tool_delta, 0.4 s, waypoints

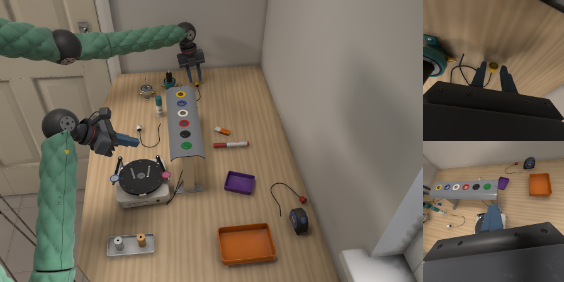R -208 797 786, 75 58 32, 39 0 -92, 0. L -58 1046 1428, 19 97 -17, 97 -15 20, 30. Base. Camera 1078, 1 71 71, 100 -1 0

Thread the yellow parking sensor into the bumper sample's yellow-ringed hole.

R500500500500500500500 L503500515499500501500 B500500501
